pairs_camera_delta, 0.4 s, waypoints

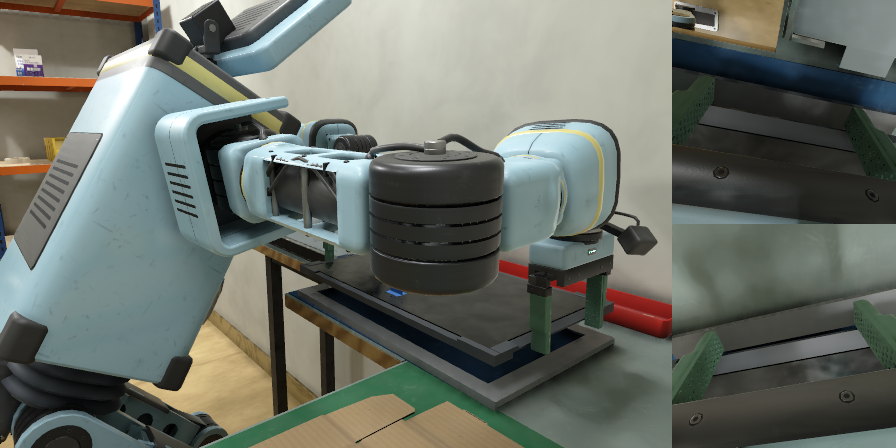R 297 135 596, 5 98 18, -83 14 -54, 110. L 37 59 981, -1 97 26, 83 -14 54, 110. Base. Camera 332, -2 -98 -22

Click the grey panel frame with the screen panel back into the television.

R: position x=-9 y=-21 z=+8 rotation rx=+1.8 ry=-1.9 rz=+1.3 | L: position x=+7 y=-17 z=-17 rotation rx=-2.3 ry=-1.0 rz=-2.1 | base forward=+0 left=+0 turn_left=+0.0
